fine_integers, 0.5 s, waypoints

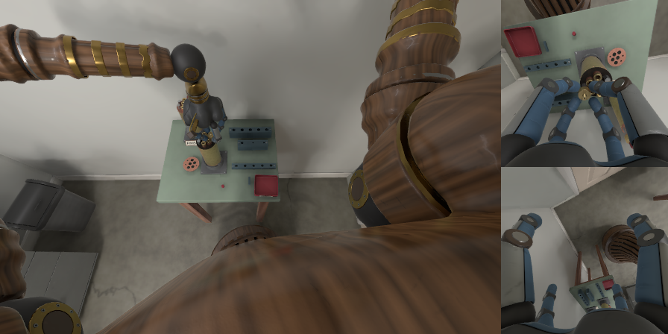R 108 -751 427, 0 0 -100, 0 100 0, 195, tips 0 -110 179, 109 0 179, 0 109 179, -109 0 179. L 532 -42 243, -1 0 -100, -25 97 0, 31, tips 0 25 179, 25 0 179, 0 -26 179, -25 0 179. Base. Camera 93 -26 828, 39 -16 -91, -37 -93 0
10804,-75105,42717,-8,-31400,-27,19540,0,-10960,17892,10940,2,17898,0,10940,17898,-10940,2,17898,53231,-4193,24285,3951,-31098,-51,3139,0,2544,17882,2518,-27,17905,-3,-2555,17936,-2537,44,17899,0,0,0

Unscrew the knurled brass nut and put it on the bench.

10793,-75102,42722,-8,-31408,-36,19540,0,-10956,17894,10936,2,17900,0,10935,17900,-10935,2,17900,53185,-4174,24331,4481,-31065,-39,823,0,2044,17882,1752,-27,17923,-3,-1696,17861,-1819,44,17917,-3,-7,-4
